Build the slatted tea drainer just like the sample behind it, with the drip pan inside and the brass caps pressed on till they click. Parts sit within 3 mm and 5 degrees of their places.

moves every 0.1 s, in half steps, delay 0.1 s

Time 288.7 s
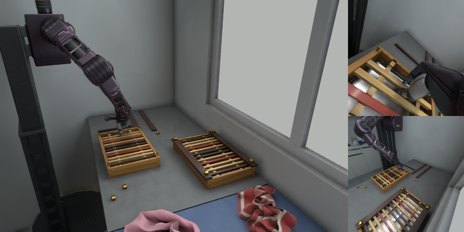C522 R430641530501600497467503594001t512529604i514548605m506537555r492534550l483532545e430546469

Rt500498500i500502500
Rt500496500i500504500
Rt500496500i500504499
hold
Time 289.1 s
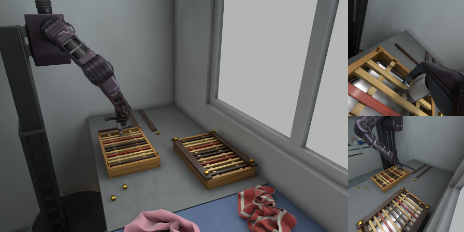C522 R430641530501600497467503594005t512526604i514550605m506537555r492534550l483532545e430546469

hold
Rt500497500
hold
hold
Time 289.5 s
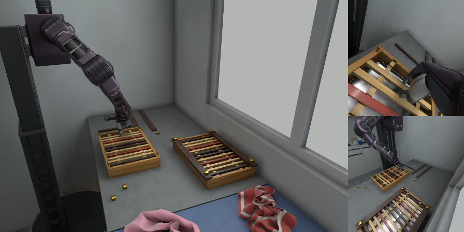C522 R430641530501600497467503594007t512525604i514553605m506537555r492534550l483532545e430546469

R498490501t500497501
R498474501t500496501
R493456515501500502500
R484440536504500502500t500499500i499501500m500500502r500500501l500500501
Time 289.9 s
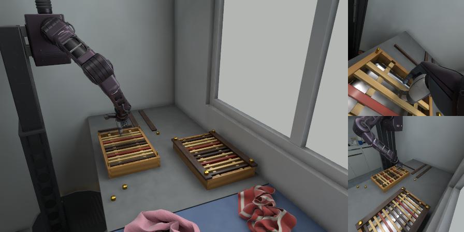C522 R430638530501600497467503594010t512522604i514553605m506537555r492534550l483532545e430544468

R472444564507498503500t500501500i499502500m500500505r500500503
R461462586511496505500m500500503l500501503
R454482601512496506500r500499503
R452496605512496506500m500500502r500500502l500500502
